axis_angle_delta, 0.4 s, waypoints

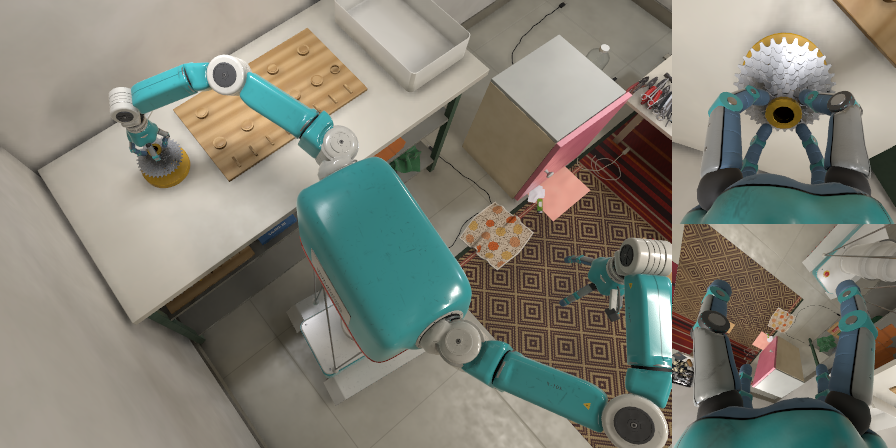R 375 -304 282, 0 0 -100, 0 100 0, 126, tips 0 -73 123, 72 0 123, 0 72 123, -72 0 123. L -364 644 115, -1 1 -100, 100 -5 -1, 47, tips 0 30 123, 30 0 123, 0 -30 123, -30 0 123. Base. Camera -237 -268 1332, 17 33 -93, 87 -49 -1

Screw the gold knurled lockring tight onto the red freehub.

right position: 0.0 0.0 0.0; ring: 0.0 0.0 0.0
left position: -0.1 0.0 0.0; rotation: 0.00 -0.02 1.00 16.0; gripper: 4.8; thumb: 0.0 0.0 0.0; index: 0.2 0.0 0.0; middle: 0.0 -0.1 0.0; ring: -0.1 0.0 0.0
base: 0.0 0.0 0.0
